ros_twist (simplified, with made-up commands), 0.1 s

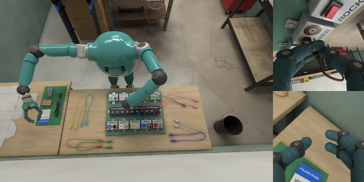R 525 -601 967, 80 15 -58, 47 -77 44, 21, tips 0 -20 146, 12 19 147, -12 18 146. L 349 212 906, -49 49 -72, -84 -48 24, 0, tips 0 8 145, 12 1 144, -12 -13 148. Base. Camera 723 163 1951, -38 1 -93, 4 100 -1

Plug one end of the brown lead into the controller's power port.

right_twist: {linear: {x: 0.000, y: 0.000, z: 0.000}, angular: {x: 0.00, y: 0.00, z: 0.00}}
right_gripper: {position: 0.021}
right_thumb: {thumb_x: 0.000, thumb_y: 0.000, thumb_z: 0.000}
right_index: {index_x: 0.000, index_y: 0.000, index_z: 0.000}
right_middle: {middle_x: 0.000, middle_y: 0.000, middle_z: 0.000}
left_twist: {linear: {x: 0.008, y: -0.020, z: -0.031}, angular: {x: -0.03, y: 0.06, z: 0.00}}
left_gripper: {position: 0.000}
left_thumb: {thumb_x: 0.000, thumb_y: 0.000, thumb_z: 0.000}
left_index: {index_x: 0.000, index_y: 0.000, index_z: 0.000}
left_middle: {middle_x: 0.000, middle_y: 0.000, middle_z: 0.000}
cmd_vel: {linear: {x: 0.000, y: 0.000}, angular: {z: 0.00}}
